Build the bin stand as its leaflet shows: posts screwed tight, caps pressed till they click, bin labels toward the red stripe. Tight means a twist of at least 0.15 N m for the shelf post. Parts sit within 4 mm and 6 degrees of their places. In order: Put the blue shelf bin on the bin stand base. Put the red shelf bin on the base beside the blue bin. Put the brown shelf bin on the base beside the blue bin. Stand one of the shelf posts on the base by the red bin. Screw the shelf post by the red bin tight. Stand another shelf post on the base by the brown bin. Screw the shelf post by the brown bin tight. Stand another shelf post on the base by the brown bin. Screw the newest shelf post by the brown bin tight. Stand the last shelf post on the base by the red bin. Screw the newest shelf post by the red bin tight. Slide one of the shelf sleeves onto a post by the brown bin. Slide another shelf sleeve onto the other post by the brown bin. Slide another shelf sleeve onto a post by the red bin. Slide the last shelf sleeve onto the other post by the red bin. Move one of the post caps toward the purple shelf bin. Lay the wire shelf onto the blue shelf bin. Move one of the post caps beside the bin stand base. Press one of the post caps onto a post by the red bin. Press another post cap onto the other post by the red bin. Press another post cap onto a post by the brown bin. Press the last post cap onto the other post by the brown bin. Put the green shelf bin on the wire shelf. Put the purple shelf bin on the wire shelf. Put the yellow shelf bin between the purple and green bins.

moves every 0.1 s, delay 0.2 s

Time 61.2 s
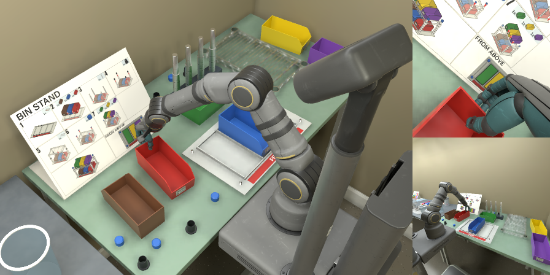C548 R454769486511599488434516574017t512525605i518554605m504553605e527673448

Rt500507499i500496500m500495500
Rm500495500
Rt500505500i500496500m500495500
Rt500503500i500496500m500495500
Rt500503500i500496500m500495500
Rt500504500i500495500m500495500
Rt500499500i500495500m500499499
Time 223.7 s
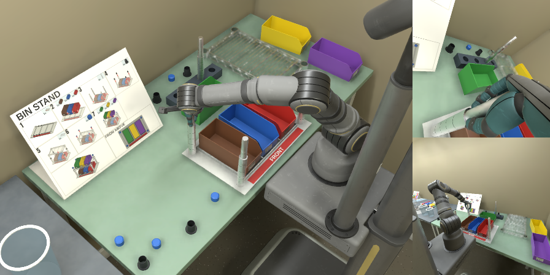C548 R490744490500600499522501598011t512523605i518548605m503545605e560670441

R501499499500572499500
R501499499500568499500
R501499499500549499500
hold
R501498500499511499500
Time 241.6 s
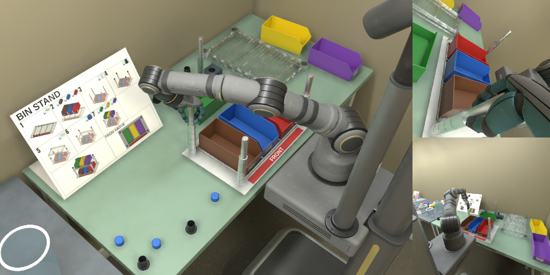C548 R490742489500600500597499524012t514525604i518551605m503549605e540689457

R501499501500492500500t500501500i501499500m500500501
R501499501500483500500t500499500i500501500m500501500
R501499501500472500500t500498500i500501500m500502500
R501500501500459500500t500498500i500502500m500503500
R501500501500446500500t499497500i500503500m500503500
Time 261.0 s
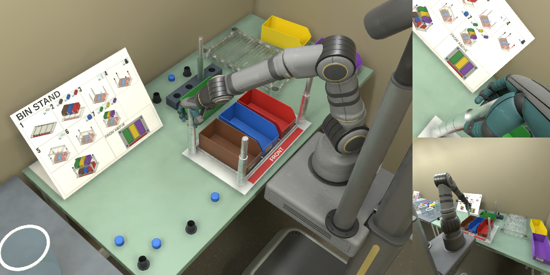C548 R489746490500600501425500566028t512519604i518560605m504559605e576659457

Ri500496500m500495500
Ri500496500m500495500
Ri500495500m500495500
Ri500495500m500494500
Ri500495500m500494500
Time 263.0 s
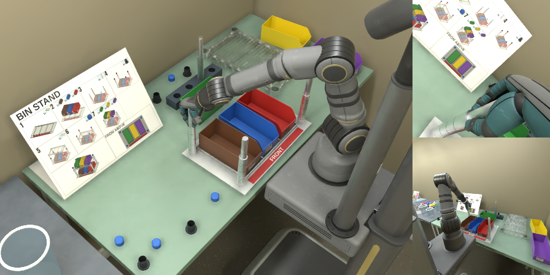C548 R489746490499600500430499572012t512521605i516545605m502546606e575659456

R504509502500556500500
R504509501500553500500
R504509501500549499500
R504509500500547499500
R504509500500547499500
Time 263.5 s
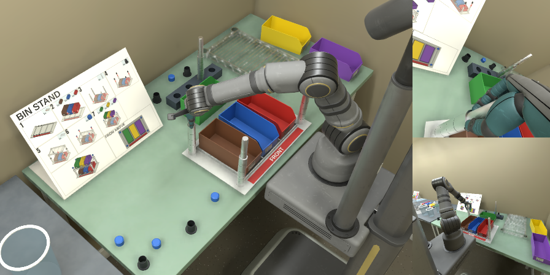C548 R489746491499600500492500600012t512521605i515545605m502546606e564665449

R505509499500547500500
R505509498499547500500
R505509497499547500500
R504509496499547500500
R504509496499546499500
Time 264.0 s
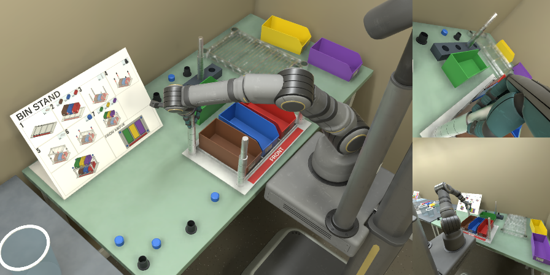C548 R490746491499600501551499586013t507520604i515544604m503546605e552675447

R503509495499546500500
R502509495499545500500
R501508495499534500500
R500508496499521500500
hold
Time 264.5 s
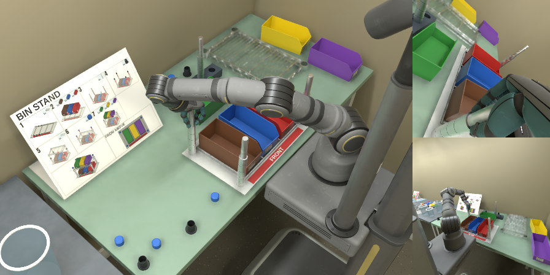C548 R492746491500600501591500542012t503520603i515543604m503545605e542686453

hold
hold
hold
R499503499500500500500t508515497i501493497m500495498
R500499500t501501500i500499500m500499500
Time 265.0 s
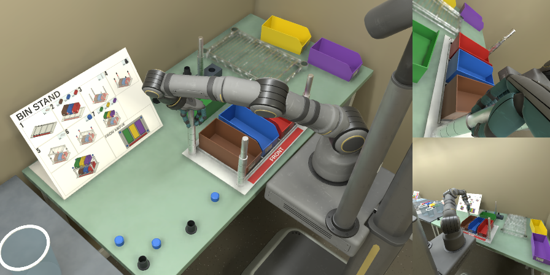C548 R492746490500600501597500525011t501520603i515542604m503545604e540689456

R500498501t500499500i500501500m500501500
R500496501501498500500t500498500i499502500m500502500
R500492501501488500500t500498500i499503500m500503500
R500488500501477500500t501497500i499503500m500504500
R501485500500468500500t505494500i500513500m500512500
R501484500500463500500t510490501i501518500m500515500
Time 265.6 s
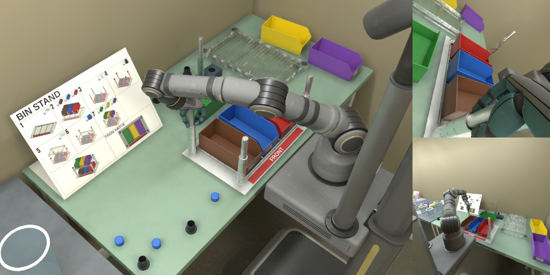C548 R492745490501600501596499528015t500518603i515545604m503546605e541688455

R501483501500462500500t510494501i502515501
R501484501500463500500t507500501i502509501
R501488501500473500500t504504501i502503501
R501494501500484500500t502505500
hold
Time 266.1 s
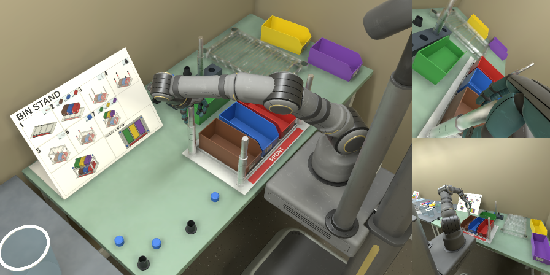C548 R492739490500600501573499568039t510510604i516562605m503562605e549678449

R500499501t501502500
hold
hold
R501490501
R501479501
R501462501
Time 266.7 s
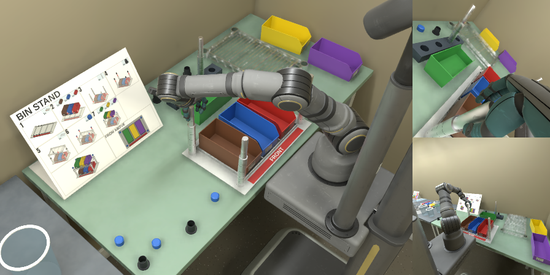C548 R492738490500600501563499578035t513515604i518563606m503563605e552675448

R501451505500498500500
R502449524500488500500
R503455546500477500500
R504467567500466500500
R505477578500460500500
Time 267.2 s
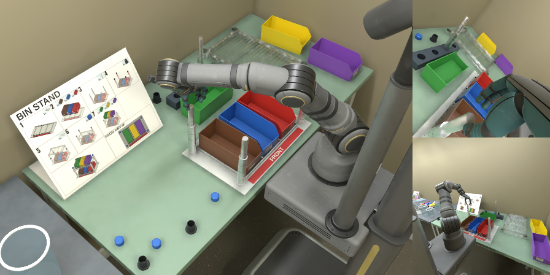C548 R492725492500600501561499579035t513515604i518563606m503563605e554672450

R505486584500457500500
R505491586500456500500
R506495587501455500500
R506497587501455500500
R505499587501455501500
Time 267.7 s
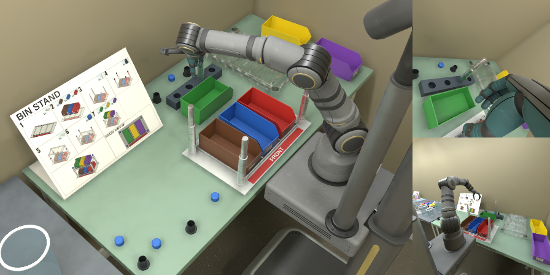C548 R493715520500600500515500599035t513515604i518563606m503563605e563665459

R505500587501456501500
R505502584501458501500
R505504578501461501500
R504507568501466502500
R504510558501471502500
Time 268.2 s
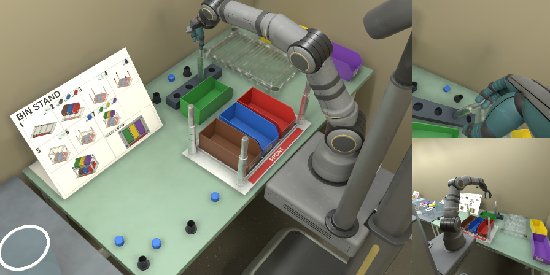C548 R495715552501600499457501590035t513515604i518563606m503563605e565667476

R503513543500478502500
R502515530500485502500
R501512517500491501500
R501508508500496501500
hold
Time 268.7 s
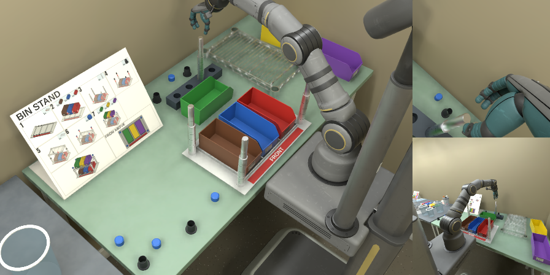C548 R496719573501600500427500569035t513515604i518563606m503563605e564677495

hold
R500500501
hold
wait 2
R500518500
R499536500
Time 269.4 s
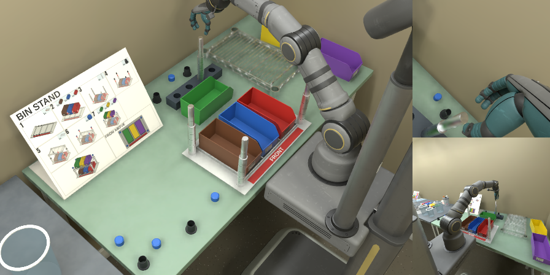C548 R496721576500600500425500566035t513515604i518563606m503563605e564679497

R499550500
R500552500
R501549500
R501543500
R500532500
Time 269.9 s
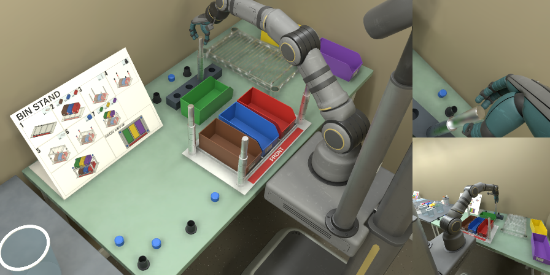C548 R496733576500600500425500566035t513515604i518563606m503563605e564680498

R500520500
R500510500
hold
hold
hold
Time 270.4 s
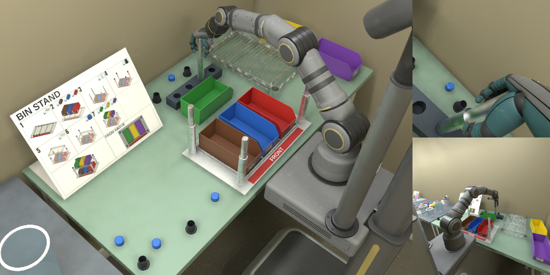C548 R496745576500600500425500566035t513515604i518563606m503563605e563681499

hold
Rt500505500i500494500m500496501
hold
Ri500494500m500496500
Rt500504500i500494500m500494500
Rt500504500i500494500m500494500
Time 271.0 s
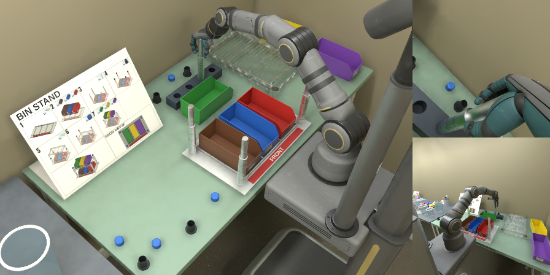C548 R496745575500600500425500566028t513519604i518558606m503559606e563681499

Rt500504500i500494500
Rt500504500i500493500m500494500
Rt500499500i500494500m500494500
Rt500499500i500493500m500494500
Ri500499499m500494500
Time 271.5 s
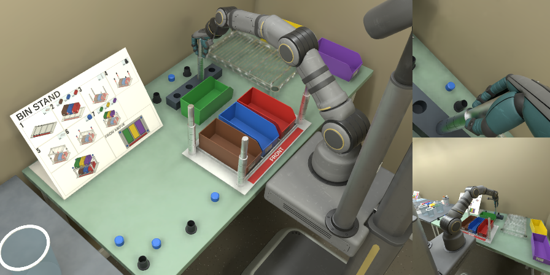C548 R496745575500600500425500566016t513522605i518551606m503552606e563681499

Rm500494500
Rt500503500i500498499m500498500
Rt501508499i500492499m501499499
Rt501511498i500490498m501498498
R501496500
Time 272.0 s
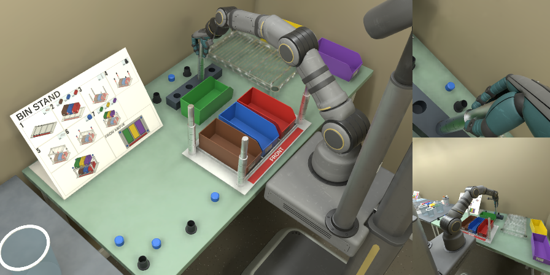C548 R496745576500600500425500566014t513520605i518548606m503546606e563681499

R501490500t501511497m500496498
R501479500
R500466500t501512497i498492497m500495498
R504454499500497500500i498491497
R510444496500494500500t501513497
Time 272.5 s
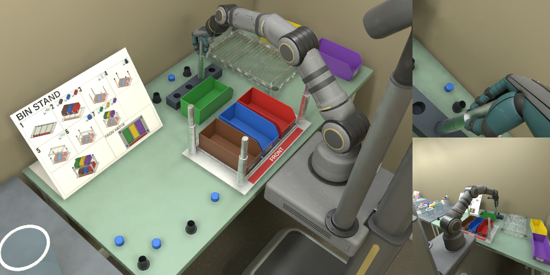C548 R496742576500600500425500566012t513522605i519546606m503547606e564681499

R524443492499486499500t501514497i499490497
R540449486499476499500i499489496
R555461481499468499500e540473492
R564473477500462500500e542474491
R567483475500459501500
